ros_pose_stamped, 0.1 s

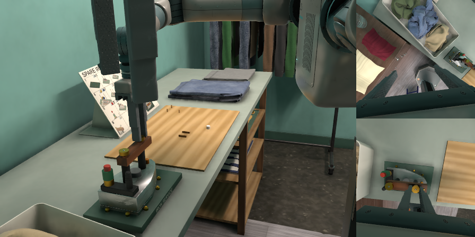R 551 -19 180, -1 1 -100, -30 -95 0, 24. L 443 480 470, 0 0 -100, 50 -86 0, 128. Base. Camera 338 870 565, 11 -93 -35, -99 -10 -4
right_pose: {position: {x: 0.5514, y: -0.0190, z: 0.1798}, orientation: {x: -0.988, y: 0.151, z: 0.004, w: 0.002}}
right_gripper: {position: 0.0245}
left_pose: {position: {x: 0.4430, y: 0.4800, z: 0.4703}, orientation: {x: 0.966, y: 0.260, z: 0.000, w: 0.001}}
left_gripper: {position: 0.1280}
base: {forward: 0.0000, left: 0.0000, turn_left: 0.000}

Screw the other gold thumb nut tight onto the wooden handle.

right_pose: {position: {x: 0.5537, y: -0.0186, z: 0.1789}, orientation: {x: -0.949, y: 0.316, z: 0.004, w: 0.002}}
right_gripper: {position: 0.0197}
left_pose: {position: {x: 0.4435, y: 0.4802, z: 0.4702}, orientation: {x: 0.966, y: 0.260, z: -0.001, w: 0.001}}
base: {forward: 0.0001, left: 0.0000, turn_left: 0.000}
